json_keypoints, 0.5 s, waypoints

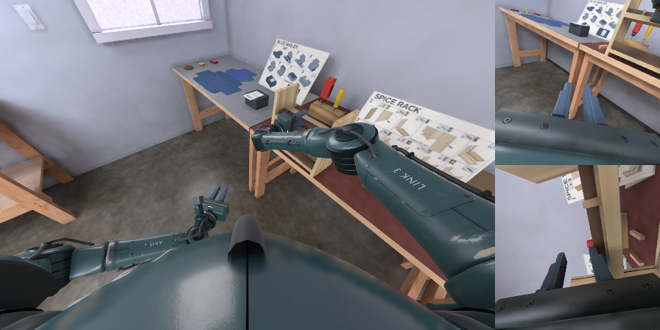R 672 -217 999, 59 -81 7, 5 -4 -100, 38. L 461 102 812, 95 -25 -18, -25 -97 0, 20. Base. Head 0 49. Camera 103 1 1362, 66 0 -75, 0 -100 0
{"right": {"points": [601.8, -119.9, 991.2, 670.7, -215.5, 1028.0, 673.6, -218.0, 970.3]}, "left": {"points": [346.9, 131.5, 833.7, 456.2, 82.7, 811.6, 466.1, 121.3, 811.6]}, "base": [0.0, 0.0, 0.000], "head": [-0.001, 0.850]}

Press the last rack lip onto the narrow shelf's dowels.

{"right": {"points": [601.6, -120.3, 1017.9, 670.5, -216.1, 1059.1, 673.5, -218.4, 989.0]}, "left": {"points": [349.5, 130.7, 833.0, 458.6, 82.1, 810.4, 468.6, 120.6, 810.4]}, "base": [0.2, -0.1, 0.000], "head": [-0.001, 0.849]}
